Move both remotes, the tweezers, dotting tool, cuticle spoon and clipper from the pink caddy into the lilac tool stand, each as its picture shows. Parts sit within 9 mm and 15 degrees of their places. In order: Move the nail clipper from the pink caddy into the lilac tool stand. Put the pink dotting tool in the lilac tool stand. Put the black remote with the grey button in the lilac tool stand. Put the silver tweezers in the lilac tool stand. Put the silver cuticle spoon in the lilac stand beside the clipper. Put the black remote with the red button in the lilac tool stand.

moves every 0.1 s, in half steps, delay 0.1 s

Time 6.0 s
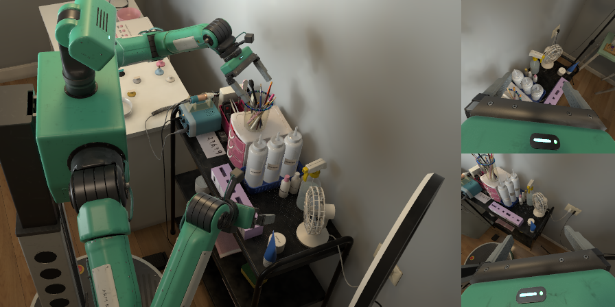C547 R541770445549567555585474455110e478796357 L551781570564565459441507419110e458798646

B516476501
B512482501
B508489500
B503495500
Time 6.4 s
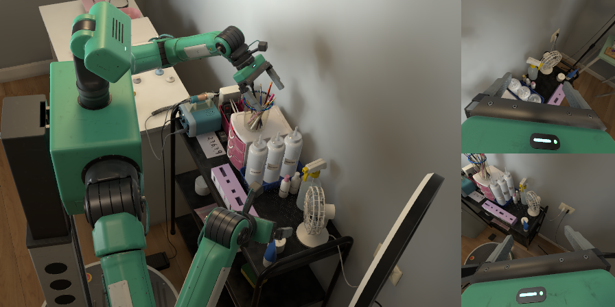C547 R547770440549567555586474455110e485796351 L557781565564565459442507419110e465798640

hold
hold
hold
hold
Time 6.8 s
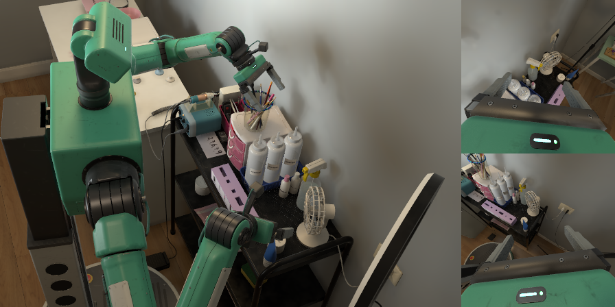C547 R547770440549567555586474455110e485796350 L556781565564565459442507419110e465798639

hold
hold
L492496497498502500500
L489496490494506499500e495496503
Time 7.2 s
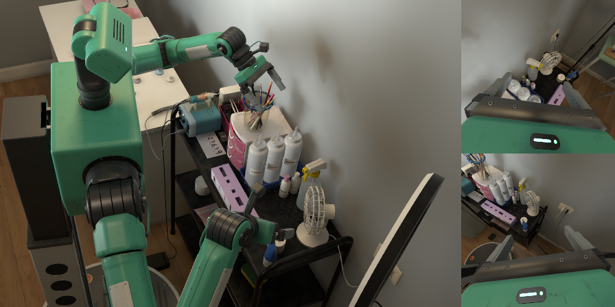C547 R547770440549567555586474455110e486796350 L556781565564565458441506420110e465799639

L488494484492510499500e493494507
L485492480488512500500e491492509
L481490475486514500500e486490510
L478486473482516499500e484488512
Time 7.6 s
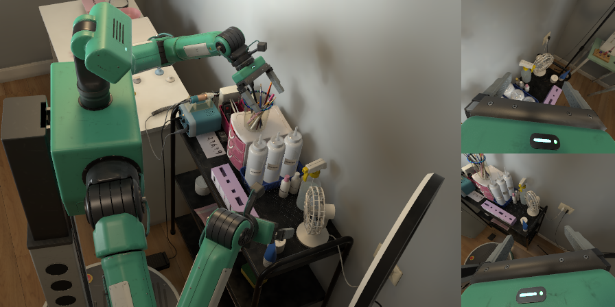C547 R547770440549567555586474455110e486796350 L553779560559560446433499426110e463797641

L472480470478518501500e482488514
L470474469474518500500e477486517
L470468469470518500500e475484517
L468462471465516501500e471482520
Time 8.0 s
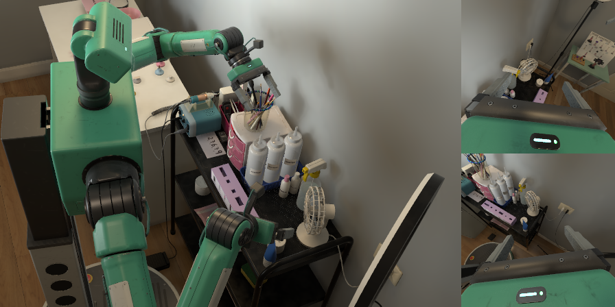C547 R547770440549567555586474455110e486796350 L547773553551547428424484437110e458793645

L469454475462512501500e471480518
L472446484458510500500e467476520
L477438493453506501500e465476519
L485434504451500505500e465474517
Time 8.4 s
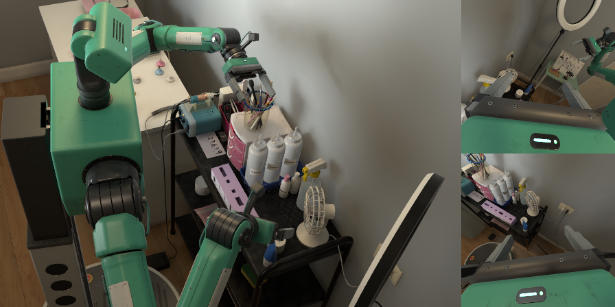C547 R547770440549567555586474455110e486796350 L543763550546525415421467448110e450788649

L494432515451494507500e465472517
L504430529449488507500e463470517
L514434544448480509500e459472516
L525442562450474513500e462466515
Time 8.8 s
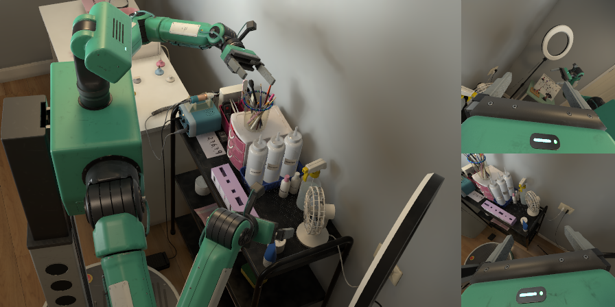C547 R547770440549567555586474455110e486796350 L545747558556492418430441459110e442781653

L534454576451468517500e460466514
L540468591452460521500e458466512
L544488603456454526500e458464510
L542508615461452531500
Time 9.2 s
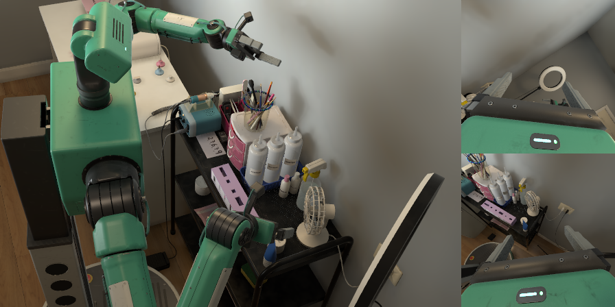C547 R547770440549567555586474455110e486796350 L553742576577479440451421464110e432772656

L537530622467450536500
L527548625470448538500e459462506
L514566627476446543500e463464503
L497584621479448548500e461464503
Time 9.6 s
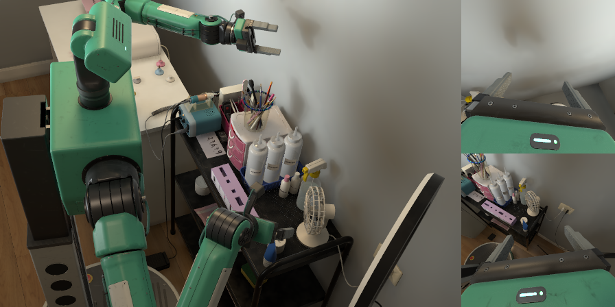C547 R547770440549567555586474455110e486796350 L559755607598500483496404473110e423764657

L480592614483450550500e464464501
L461598605484454552500
L444600593486458555500
L430600581486462557500
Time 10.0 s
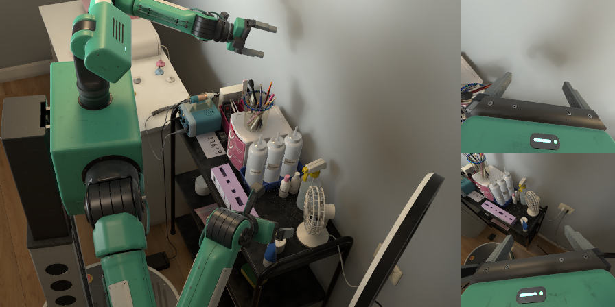C547 R547770440549567555586474455110e486796350 L552774627594534510535407488110e414755657

L420594567488466557500
L411588558488468555500
L402580547488470553500
L400568534489474551500
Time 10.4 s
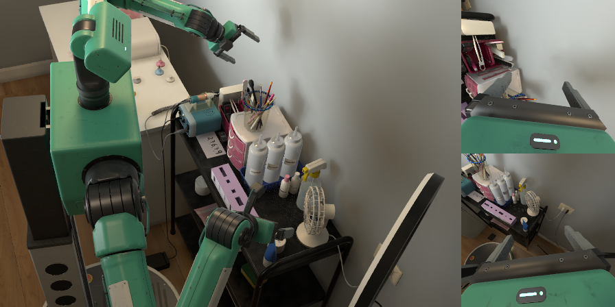C547 R547770440549567555586474455110e486796350 L530796641564573526573432511110e407747655

L402558524489478549500
L407546517490480545500
L416536510490484539500
L426526506491488533500
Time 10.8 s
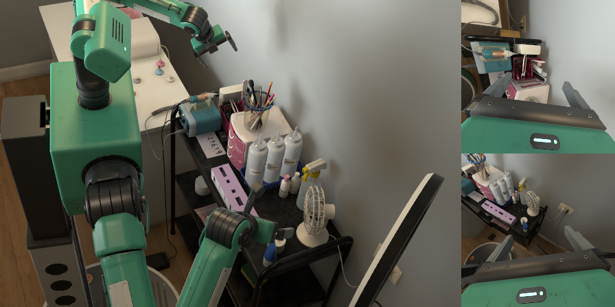C547 R547770440549567555586474455110e486796350 L512805644537589526587457525110e403742654

L437518503492490527500e490496497
L450512499493492521500
L462508497496494516500
L476504499497496510500
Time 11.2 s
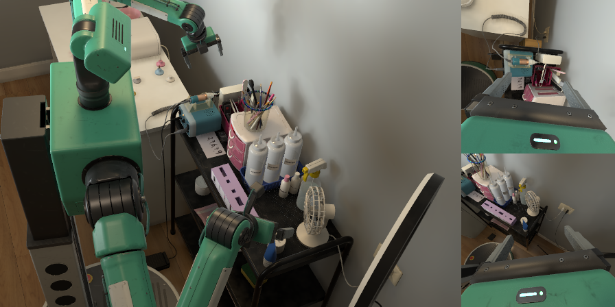C547 R547770440549567555586474455110e486796350 L500808644519595523591474533110e401740653

L490500499
hold
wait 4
L496498497
hold
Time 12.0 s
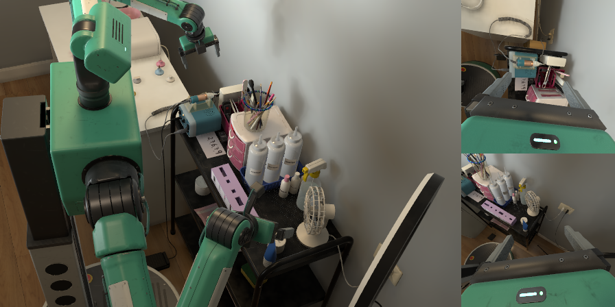C547 R547770440549567555586474455110e486796350 L500808644518596523591475533110e401739653

hold
hold
L506506501500500502460
L516518500497500504460
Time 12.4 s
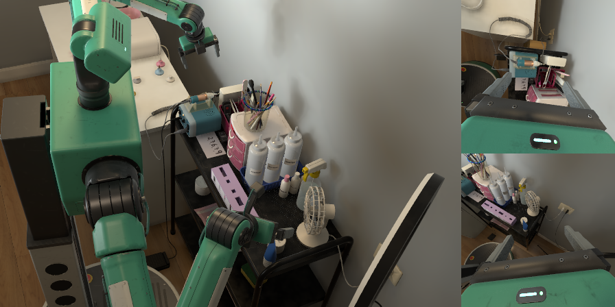C547 R547770440549567555586474455110e486796350 L500809644517596523591476533107e401740653

L532538501495502505460
L544552502495504505460
L550558503495504505461
L552560503493502505500
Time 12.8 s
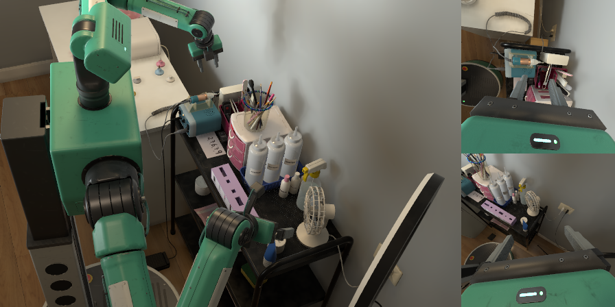C547 R547770440549567555586474455110e486796350 L511821645513598518593482532028e412754656

L552560501493502507500
L552560501495504507500
L550560501495504505500
L548556501495502505500
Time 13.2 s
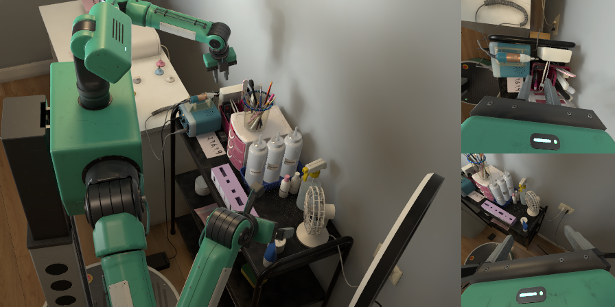C547 R547770440549567555586474455110e486796350 L521833645509599513594488530028e425770656

L542548502495502505500e554548490
L536542501495502503500e546534490
L528532502498502502500e536528491
L522524499498502502500
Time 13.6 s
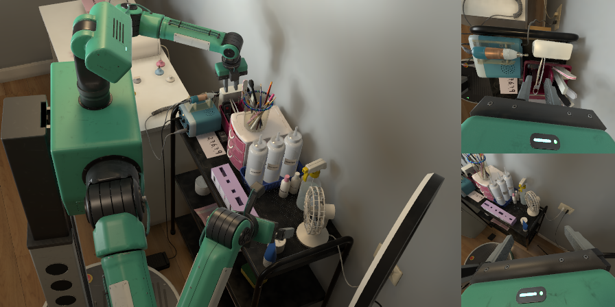C547 R547770440549567555586474455110e486796350 L530844646505599509595493529028e435778654

L514516500
L508510501
L502502500500500500500
hold
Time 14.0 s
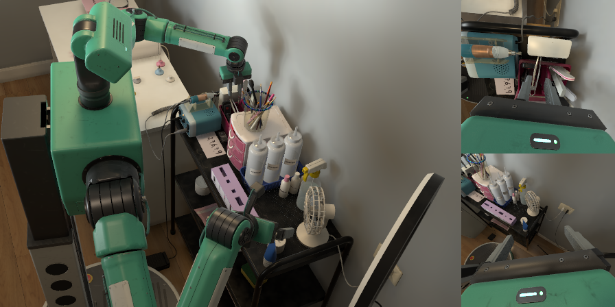C547 R547770440549567555586474455110e486796350 L532846646504600509595493529028e438781654

hold
hold
L499508492
L502518486500502500500
L503526480
